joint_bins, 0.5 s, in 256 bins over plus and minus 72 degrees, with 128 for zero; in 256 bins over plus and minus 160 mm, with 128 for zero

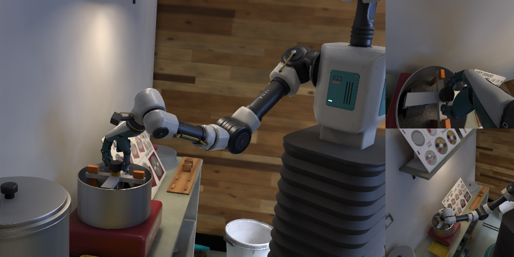R joints 45 12 66 -29 -101 71, 561 -431 247, 0 0 -100, 7 -100 0, 46, tips 14 16 124, 24 77 126, 6 77 125, -10 42 60, -22 40 54. Torso joints 359. Base. Camera 1291 478 692, -73 -63 -27, -67 74 8

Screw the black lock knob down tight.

107 154 163 200 154 43 122 128 128 128 128 128 128 128 128 128 128 128 131 128 127 131 128 128 128 128
